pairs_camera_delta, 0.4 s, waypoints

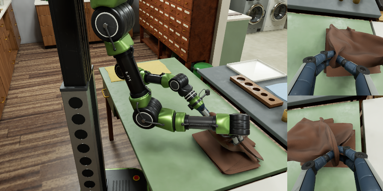R 401 193 1090, 39 58 72, 43 58 -70, 0, tips 0 -7 143, 12 9 146, -12 8 145. L 325 103 1237, 61 59 52, 27 47 -84, 0, tips 0 7 142, 12 -8 145, -12 -9 145. Base. Camera 1687, 0 -85 -52

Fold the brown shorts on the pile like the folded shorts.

R: position x=+25 y=-51 z=-22 rotation rx=+1.7 ry=+2.0 rz=-3.5 thumb thumb_x=+0 thumb_y=+4 thumb_z=-2 index index_x=+0 index_y=-5 index_z=-2 middle middle_x=+0 middle_y=-5 middle_z=-2 | L: position x=+24 y=-50 z=-21 rotation rx=+0.7 ry=+1.3 rz=-2.0 thumb thumb_x=+0 thumb_y=-13 thumb_z=-6 index index_x=+0 index_y=+12 index_z=-5 middle middle_x=+0 middle_y=+13 middle_z=-5 | base forward=+0 left=+0 turn_left=+0.0
